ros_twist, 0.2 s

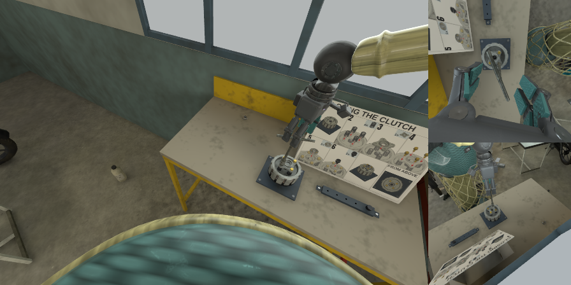R 553 -193 299, 0 0 -100, -76 65 0, 76. Base. Camera 126 10 728, 63 10 -77, 15 -99 0

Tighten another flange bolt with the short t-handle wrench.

twist: {linear: {x: 0.000, y: -0.001, z: 0.000}, angular: {x: 0.01, y: 0.00, z: 1.99}}
gripper: {position: 0.076}
cmd_vel: {linear: {x: 0.000, y: 0.000}, angular: {z: 0.00}}
